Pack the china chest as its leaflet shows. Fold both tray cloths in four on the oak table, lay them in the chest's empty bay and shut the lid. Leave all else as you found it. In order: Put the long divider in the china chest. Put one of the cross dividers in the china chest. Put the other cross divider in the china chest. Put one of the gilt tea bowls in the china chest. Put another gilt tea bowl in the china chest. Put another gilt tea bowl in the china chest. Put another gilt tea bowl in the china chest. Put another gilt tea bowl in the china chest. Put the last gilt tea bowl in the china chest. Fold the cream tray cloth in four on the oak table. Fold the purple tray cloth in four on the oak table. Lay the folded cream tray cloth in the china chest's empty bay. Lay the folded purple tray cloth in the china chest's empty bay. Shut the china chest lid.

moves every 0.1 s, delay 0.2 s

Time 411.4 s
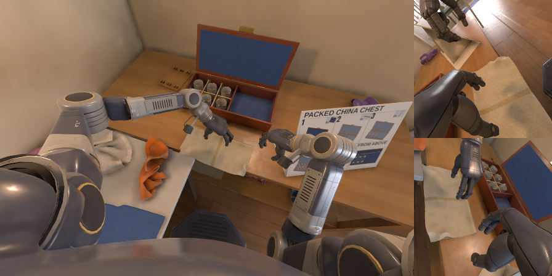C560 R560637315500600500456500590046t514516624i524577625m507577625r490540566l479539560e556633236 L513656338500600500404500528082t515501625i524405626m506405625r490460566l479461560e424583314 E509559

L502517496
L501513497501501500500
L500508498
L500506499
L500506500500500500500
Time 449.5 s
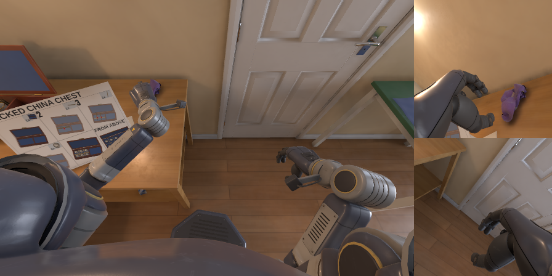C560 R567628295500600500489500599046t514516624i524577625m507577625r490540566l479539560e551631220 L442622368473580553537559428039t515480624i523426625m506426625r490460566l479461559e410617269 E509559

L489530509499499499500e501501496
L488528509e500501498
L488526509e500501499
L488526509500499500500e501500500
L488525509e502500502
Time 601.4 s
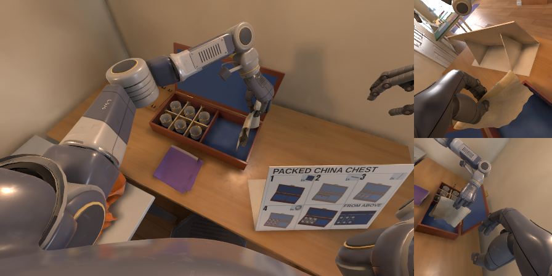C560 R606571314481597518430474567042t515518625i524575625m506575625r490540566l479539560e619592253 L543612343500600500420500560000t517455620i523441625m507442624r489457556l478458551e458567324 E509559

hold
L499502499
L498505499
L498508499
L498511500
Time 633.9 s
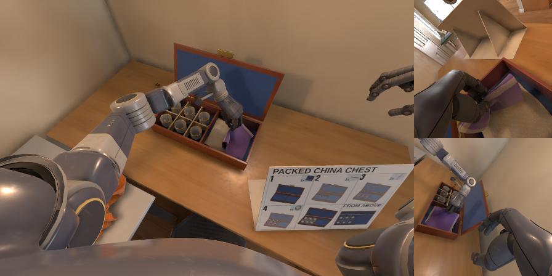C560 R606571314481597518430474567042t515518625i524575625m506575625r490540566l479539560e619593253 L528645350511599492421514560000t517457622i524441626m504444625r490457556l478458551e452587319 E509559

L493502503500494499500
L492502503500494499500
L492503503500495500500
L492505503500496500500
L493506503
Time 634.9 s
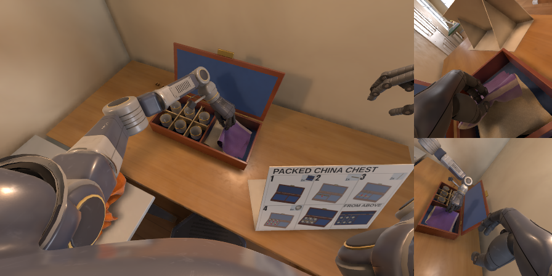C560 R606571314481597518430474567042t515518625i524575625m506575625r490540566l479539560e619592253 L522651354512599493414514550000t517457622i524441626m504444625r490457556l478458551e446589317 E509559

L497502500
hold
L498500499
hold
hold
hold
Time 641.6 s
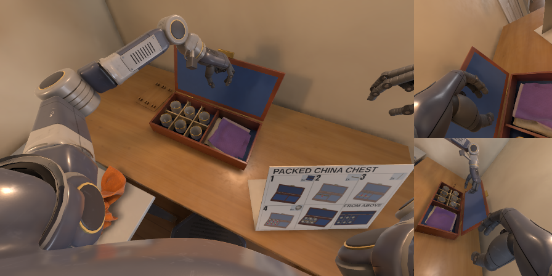C560 R606571314482597518430474567042t515518625i524575625m506575625r490540566l479539560e619592253 L514603370514599504404515476038t515479625i524427625m506427625r490460566l479461559e421568317 E509559

L498481514501484498500
L500482516500484498500t500501500i500499500m500499500
L502484518500483499500
L503485520501483499500e512480505
L505486522502484499500e516481506
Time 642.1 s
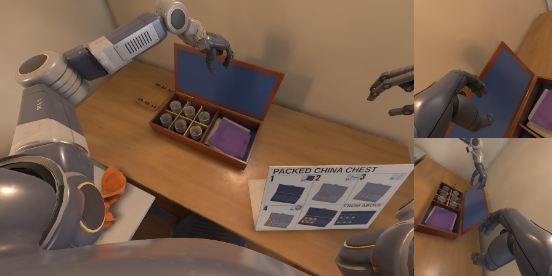C560 R606571314482597518430474567042t515518625i524575625m506575625r490540566l479539560e619592253 L514592379515598509417517447039t514480625i524426625m506426625r490460566l479461559e420559318 E509559

L505488523501484499500e520484507
L506490524501484499500
L506491524502485499500
L506494523501487499500
L506497522501489499500
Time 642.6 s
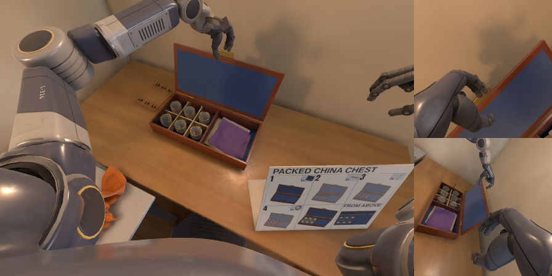C560 R606571314482597518430474567042t515518625i524575625m506575625r490540566l479539560e619593253 L516585392512598515438519424040t514481625i524426625m506425625r490460566l479461559e429549321 E509559

L506501520501491500500
L506504519501493500500
L505506516501495500500e520501502
L503505512500496500500
L501502507
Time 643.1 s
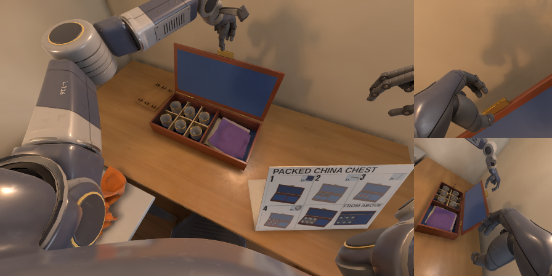C560 R606571313482597518430474567042t515518625i524575625m506575625r490540566l479539560e619593253 L520585405510598518455521413040t514481625i524426625m506425625r490460566l479461559e442548323 E509559

L501502503501499500500
L500501501
hold
hold
hold
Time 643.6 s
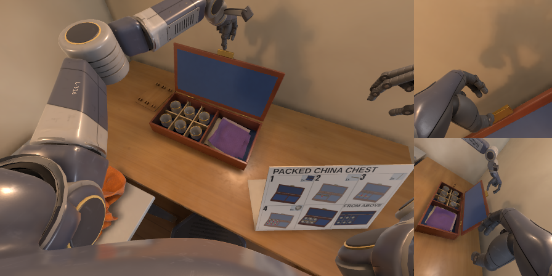C560 R606571313482597518430474567042t515518625i524575625m506575625r490540566l479539560e619592253 L522587409509598519458521412040t514481625i524426625m506425625r490460566l479461559e447548324 E509559

L498501498
L498504497t501499500
L497508496t501494499i500503499m500502499r500500499
L497511494t500497500i500503500m500503500r501500500
L497512494t500494499m500503500r500499500
L497512494t501486497i499507499m500507499r500499498l500500498
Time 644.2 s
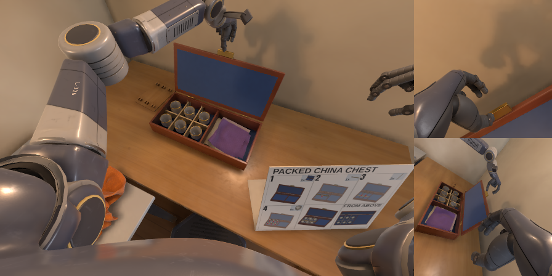C560 R606571313481597518430474567042t515518625i524575625m506575625r490540566l479539560e619592253 L522589409509598519458521412039t515479624i524426625m506426625r490460566l479461559e446549324 E509559

L497510495t500499500i500501500m500501500r499500500l500500501
L497507496t501490498i499506499m500506499r500500499l500500499
L498505497t499504502i500501501m500501501r500500502l500500501
L498503498t500496499i500503499m500503499r501500500
L498502499t501484495i499509498m500509497r500500498l500500498
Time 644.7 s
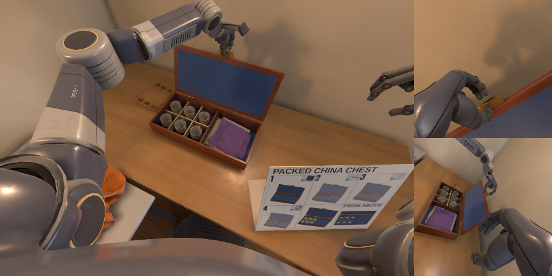C560 R606571313481597518430474567042t515518625i524575625m506575625r490540566l479539560e619592253 L521595406509598519458521412025t515471623i523431625m506431625r490460565l479461559e443552324 E509559

L498502499t500499500i500501500m500501500r500501500l501500500
Lt501492498i500504499m500504499r500500499l501500499
Lt500500501i501498500m500498501r500500499l501500499
Lt500499500i501500500r500499498
Li500499501m500499501r500499498l500500498
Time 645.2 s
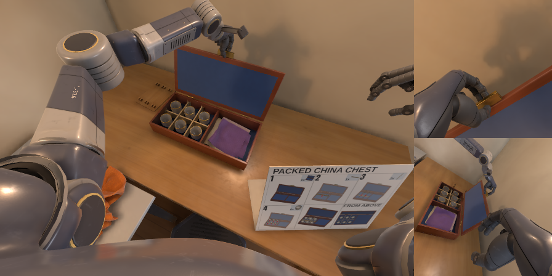C560 R606571314482597518430474567042t515518625i524575625m506575625r490540566l479539560e619592253 L521596406509598519458521412012t516464622i523438624m506437623r490460565l479461558e443553324 E509559

L499501500t500499500i500500501m500500501
Lm500501500
L499501499t500498500i500501500
Li500502500m500501500
Lt500498500m500501500r500500499
Lt500506502i500499501m500499502r500500502l500500503
Lt500507502m500499501
Lt500507502m500500501l500500502
L498500498t500505501r499500502l500500502
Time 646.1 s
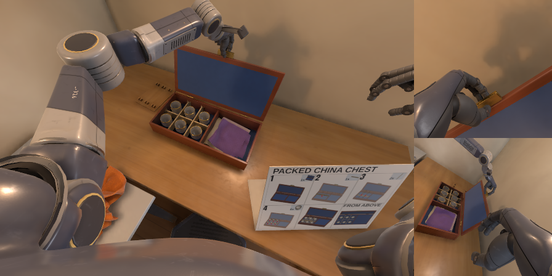C560 R606571314482597518430474567042t515518625i524575625m506575625r490540566l479539560e619592254 L521596406509598519458521412012t515465623i523439625m506438624r490459562l479461556e443553324 E509559

L497498495t500499500i500501500r500501502l500500501
L496497492t500497500m500501500
L495496490t500496499e494494499
L494496489i500502500
L493496487501500499500m500503499
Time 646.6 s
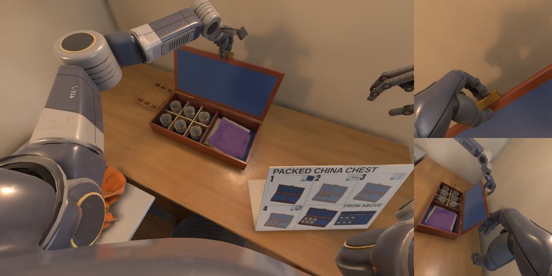C560 R606571313481597518430474567042t515518625i524575625m506575625r490540566l479539560e619592253 L520596405509598519458521412018t515470625i523437626m506437626r490460566l478461560e441552324 E509559

L493496485t500499500i500503499
L492497483i500503499m500502499
L491497481501501499500m500502499
L490497480m500502500
L490498480501500499500e483496494
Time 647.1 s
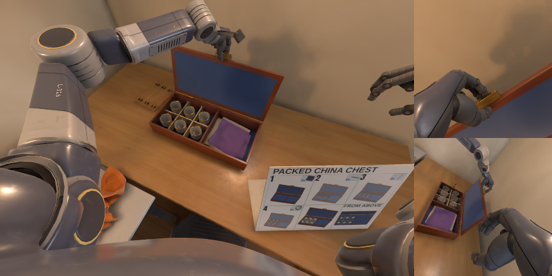C560 R606571313481597518430474567042t515518625i524575625m506575625r490540566l479539560e619592253 L517595398509597520458522412014t515467624i524439625m506438625r490460566l479461560e434549322 E509559

L491499480501500499500t500499500m500501500e485494494
L491500481502500499500m500501500
L491501481
L490502480501501500500
L490502480502501499500
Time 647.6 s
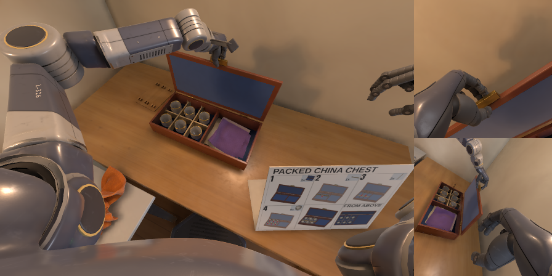C560 R606571313481597518430474567042t515518625i524575625m506575625r490540566l479539560e619592253 L512594388511597524458526413012t515467624i524439625m506439625r490460566l479461560e424547318 E509559

L491503481
L491504481501500499500e489500494
L491504482502500499500
L492504483
L494503487
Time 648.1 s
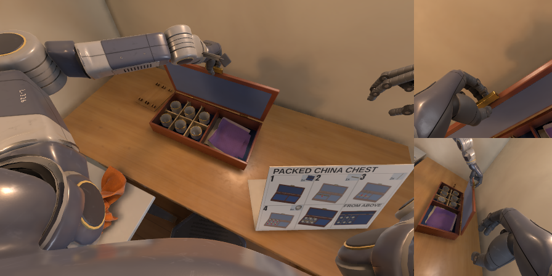C560 R606571314481597518430474567042t515518625i524575625m506575625r490540566l479539560e619592253 L508596378513596526458529414012t515466624i524440625m506440626r490460566l479461560e415548315 E509559

L496502492501501500500
L497501496
hold
hold
L499500497500500499500
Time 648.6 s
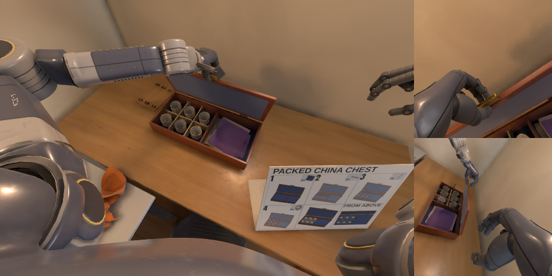C560 R606571314482597518430474567042t515518625i524575625m506575625r490540566l479539560e619592253 L505598372514595528458532415012t515467625i524440625m506440626r490460566l479461560e411550312 E509559

L497502493
L494504489501500499500
L492505486502500499500
L492507484502500499500e492505494
L492508483502500499500e490507493
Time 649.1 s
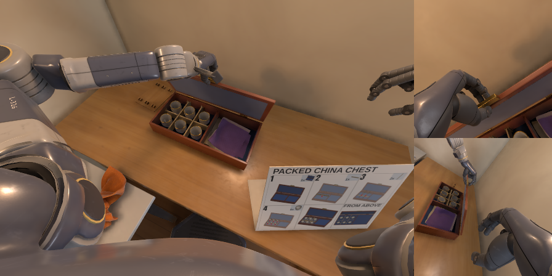C560 R606571314481597518430474567042t515518625i524575625m506575625r490540566l479539560e619592253 L504599369515594529458533415012t515467625i524440625m506440626r490460566l479461560e409552311 E509559

L493508483502500499500
L493509484502500499500t500500499i500499501m500499500
L492510484502501499500
L492511485502501499500i500499500
L493512485502500499500t500499500
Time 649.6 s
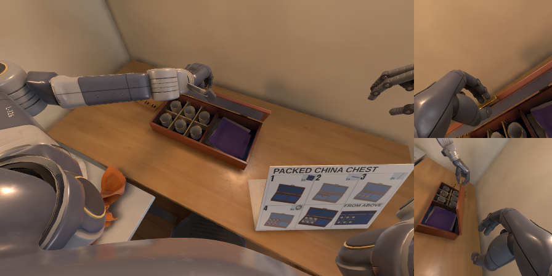C560 R606570314482597518430474567042t515518625i524575625m506575625r490540566l479539560e620592254 L500603361517593533459537417013t515468624i524440626m506440626r490460566l479461560e403557307 E509559

L493512485502500499500e492514491
L493512485502500499500
L493512486502500499500
L494513487502501499500
L494513487502501499500i500499500m500499500
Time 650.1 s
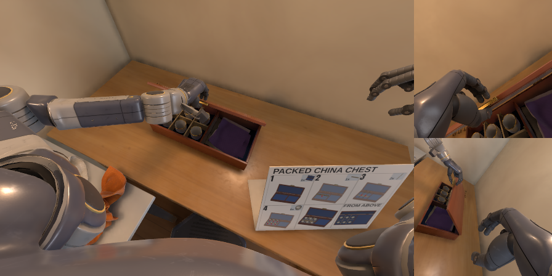C560 R606571314481597518430474567042t515518625i524575625m506575625r490540566l479539560e619592254 L497611353519591537459541419015t515469625i524439625m506439626r490460566l479461560e398566301 E509559

L494514487502500499500
L495514488502500499500e495518487
L495515489503500499500e495517486
L495515489503500499500t500498499i500499500m500499500
L495515489502500499500
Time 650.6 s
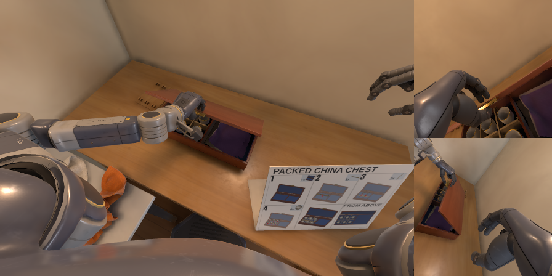C560 R606571314482597518430474567042t515518625i524575625m506575625r490540566l479539560e620592254 L494618347521589540459546421016t515469625i524438625m507438626r490460566l479461560e394577294 E509559

L495516490502501499500t500499499
L495516490502501499500
L496516491502500498500i500499500m500499500
L496517492502500498500t501499500
L496517492502500499500t501499500i500498500m500498500
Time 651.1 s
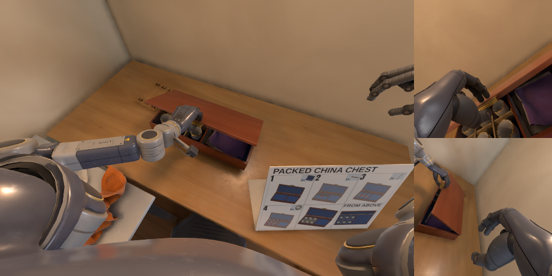C560 R606571314482597518430474567042t515518625i524575625m506575625r490540566l479539560e619592254 L491628341523587545460550423018t515470624i524437625m507437626r490460566l479461560e392587283 E509559

L497517493502500499500i500499500e500513483
L497515494502500499500e501511485
L498511495502501499500e501508488
L499507496
hold
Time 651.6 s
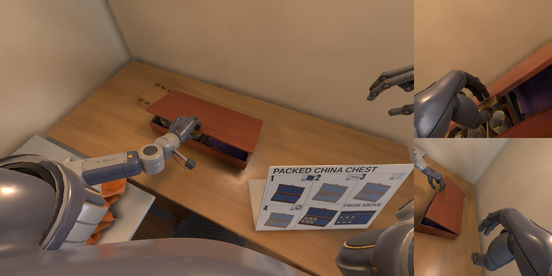C560 R607571314482597518430474567042t515518625i524575625m506575625r490540566l479539560e620592254 L490637338525584548461554426022t515472625i524436625m507435626r490460566l479461560e392596272 E509559

L500500499
L500499499
Lt501497499
hold
L499501498
L499504498501500500500i500499500m500499499
L498508497501500499500m500499500
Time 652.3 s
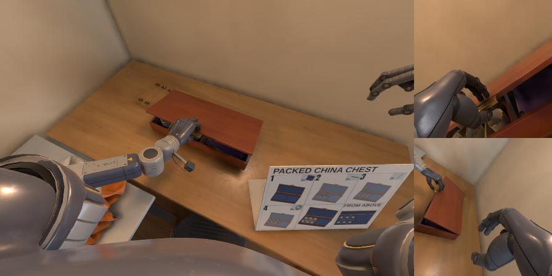C560 R606571314482597518430474567042t515518625i524575625m506575625r490540566l479539560e620592254 L490638338526584548461555426021t515472624i524436625m507435626r490460566l479461560e392597269 E509559

L498511496501500499500t500498500i500498500m500498500
L498512496502500499500
L498512496t500499500i500498500
L498512497501500499500m500499500
L499511497t500500499i500498500m500498500
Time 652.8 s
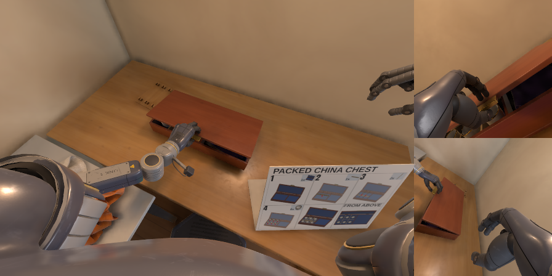C560 R606571314482597518430474567042t515518625i524575625m506575625r490540566l479539560e620592254 L489644336527582551461558428024t515473625i524434625m507434625r490460566l479461560e393601263 E509559

L499510498501500500500i500499500
L499508498t500500499i500498500m500498500
L499507498i500499500
L499507499t500500499i500498500m500499500
L499506499i500499500
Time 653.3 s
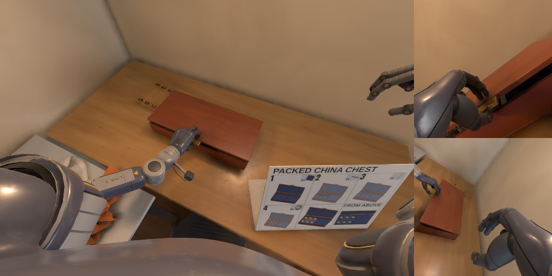C560 R606571314482597518430474567042t515518625i524575625m506575625r490540566l479539560e619592254 L489650335528581552462559429030t515476624i524432625m507431625r490460566l479461560e395605258 E509559

L499506499t500499500i500498500m500499500
L499506499i500499500
L499505499m500499500
L499503499
L499502498
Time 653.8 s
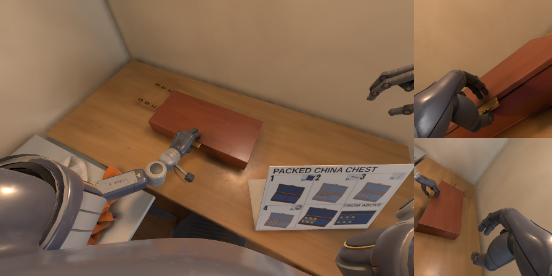C560 R606571314482597518430474567042t515518625i524575625m506575625r490540566l479539560e619592254 L489654335528581552462559429034t515479624i524429625m507430625r490460566l479461560e396607257 E509559

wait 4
Ri500501500m500501500 Lt500500499i500499500m499500500
Rt500497500i500503500m500503500 L499500499t500502500i500497500m499498499
L498500497499500500500t500503500m499497499
Rt500496500i500503500m500503500 L498499496498500501500t500505500i500496500m500496499
Rt500497500i500503500m500503500 L498497496t500505500i500496500m500496500
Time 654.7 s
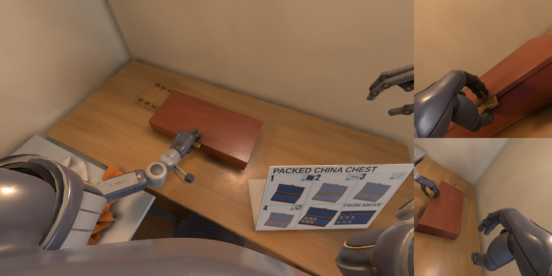C560 R606571314482597518430474567043t515518625i524576626m506576625r490540566l479539560e619592254 L489655335528581552462559429034t515477624i524428625m506428625r490460566l479461560e396608256 E509559

Rt500497500i500503500m500503500 L497496496499500501500t500505500i500496500m501497501
Rt500496500i500504500m500504500 L496497495498501501500t500505501i500496500m501496501
L497496494497501501500t500504500i500496500m500496500
Rt500495500i500505500m500505500 L497494495497501501500t500505500i500496500m500495500
Rm500503500 L497494495498501501500t500503500m500497500
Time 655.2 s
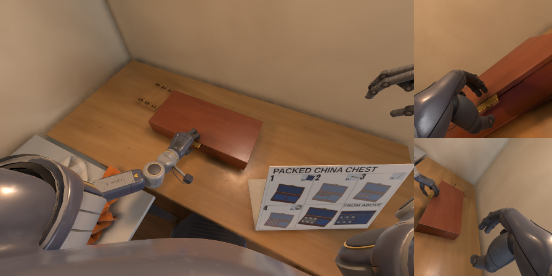C560 R606571314482597518430474567053t515513625i524581625m506581625r490540566l479539560e619592254 L487654333526583549460556427047t515484624i524423625m506423625r490460566l479461560e394605257 E509559

Rt500495500i500505500m500505500 L496494494498501502500t500505500i500495500m500496500
L496493494497501502500t500503500
Rt501495500i500505500m500505500 L495491495497502502500t500505500i500495500m500495500
Rt501496500m500504500 L495489495497502502500
Rt500495500i500504500m500505500 L495486495497502502500t500506500i500495500m500495500
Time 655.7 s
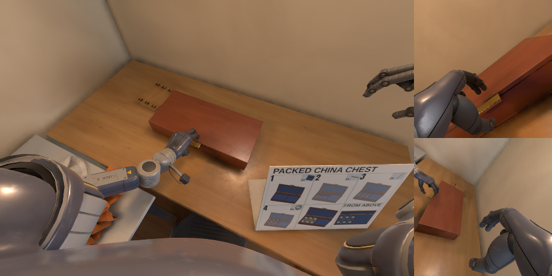C560 R606571314482597518430474567065t514507625i524587626m506587625r490540566l479539560e619592254 L486651330525586544457551425059t515490624i524416625m506416625r490460566l479461560e390599261 E509559

Rt500496500i500504500m500504500 L494484496497502502500t500503500i500497500
Rt500496500i500504500m500504500 L493483496496502502500t500506500i500494500m500494500
Rt500495500i500505500m500504500 L493481496496502502500t500503500i500497500m500496500
Rm500504500 L493481496497503502500t500506500i500494500m500494500
Rt500496500i500504500m500504500 L493481496497503503500
